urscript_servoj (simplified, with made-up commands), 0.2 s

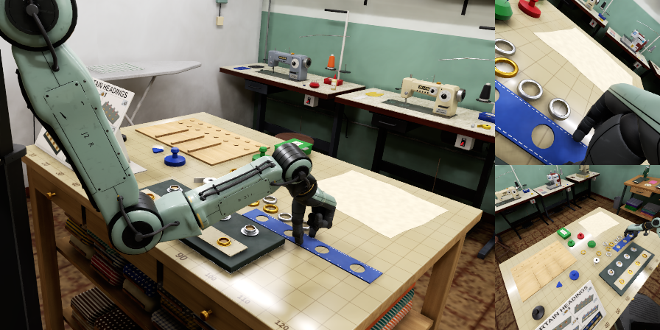R joints -35 14 98 14 -78 -23, 513 380 20, 1 0 -100, 52 85 1, 20, tips 20 28 149, 20 82 151, 8 52 83, -13 49 73. Torso joints 704. Base. Camera 540 -622 595, -18 91 -37, 97 22 7
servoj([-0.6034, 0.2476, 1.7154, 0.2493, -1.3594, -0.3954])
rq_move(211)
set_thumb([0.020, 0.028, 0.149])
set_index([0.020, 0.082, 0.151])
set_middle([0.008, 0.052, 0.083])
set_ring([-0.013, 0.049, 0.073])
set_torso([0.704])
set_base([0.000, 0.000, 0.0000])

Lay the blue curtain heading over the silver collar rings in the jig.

servoj([-0.6035, 0.2469, 1.7072, 0.2497, -1.3586, -0.3981])
rq_move(244)
set_thumb([0.022, 0.058, 0.140])
set_index([0.025, 0.053, 0.141])
set_middle([0.008, 0.052, 0.079])
set_ring([-0.013, 0.050, 0.070])
set_base([0.000, 0.000, 0.0002])
